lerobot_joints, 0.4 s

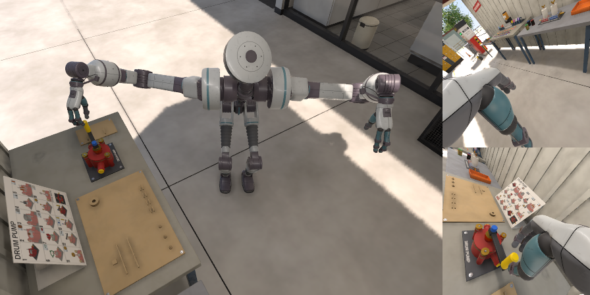R joints -31 56 107 96 94 -86 -15, 293 -862 207, 10 1 -100, 97 -24 9, 37, tips 21 30 153, 33 87 155, 8 87 154. L joints 7 78 72 118 88 -97 17, 508 569 259, 0 0 -100, -100 0 0, 119, tips 21 14 152, 30 -130 154, 6 -130 154. Torso joints 274. Base. Camera 1401 -153 1230, -66 1 -75, 2 100 0
{"right_j1.pos": -31.0, "right_j2.pos": 56.0, "right_j3.pos": 107.0, "right_j4.pos": 95.7, "right_j5.pos": 93.6, "right_j6.pos": -86.4, "right_j7.pos": -14.7, "right_grip.pos": 31, "right_thumb_x.pos": 20.6, "right_thumb_y.pos": 29.7, "right_thumb_z.pos": 153.1, "right_index_x.pos": 33.4, "right_index_y.pos": 87.2, "right_index_z.pos": 154.6, "right_middle_x.pos": 8.0, "right_middle_y.pos": 87.3, "right_middle_z.pos": 154.1, "left_j1.pos": 7.3, "left_j2.pos": 78.4, "left_j3.pos": 71.7, "left_j4.pos": 118.4, "left_j5.pos": 88.3, "left_j6.pos": -96.7, "left_j7.pos": 17.4, "left_grip.pos": 100, "left_thumb_x.pos": 21.4, "left_thumb_y.pos": 13.5, "left_thumb_z.pos": 151.9, "left_index_x.pos": 29.9, "left_index_y.pos": -129.6, "left_index_z.pos": 153.6, "left_middle_x.pos": 5.8, "left_middle_y.pos": -130.1, "left_middle_z.pos": 154.5, "t1.pos": 273.8, "forward.pos": 0.0, "left.pos": 0.0, "turn_left.pos": 0.0}

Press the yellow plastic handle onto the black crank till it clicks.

{"right_j1.pos": -31.4, "right_j2.pos": 57.0, "right_j3.pos": 108.9, "right_j4.pos": 95.0, "right_j5.pos": 93.6, "right_j6.pos": -88.0, "right_j7.pos": -14.2, "right_grip.pos": 34, "right_thumb_x.pos": 20.7, "right_thumb_y.pos": 28.0, "right_thumb_z.pos": 153.5, "right_index_x.pos": 33.9, "right_index_y.pos": 88.2, "right_index_z.pos": 154.5, "right_middle_x.pos": 8.1, "right_middle_y.pos": 89.1, "right_middle_z.pos": 154.2, "left_j1.pos": 7.3, "left_j2.pos": 78.4, "left_j3.pos": 71.7, "left_j4.pos": 118.4, "left_j5.pos": 88.3, "left_j6.pos": -96.7, "left_j7.pos": 17.5, "left_grip.pos": 100, "left_thumb_x.pos": 21.4, "left_thumb_y.pos": 13.5, "left_thumb_z.pos": 151.9, "left_index_x.pos": 29.9, "left_index_y.pos": -129.6, "left_index_z.pos": 153.6, "left_middle_x.pos": 5.8, "left_middle_y.pos": -130.1, "left_middle_z.pos": 154.5, "t1.pos": 273.8, "forward.pos": 0.1, "left.pos": -0.1, "turn_left.pos": 0.0}
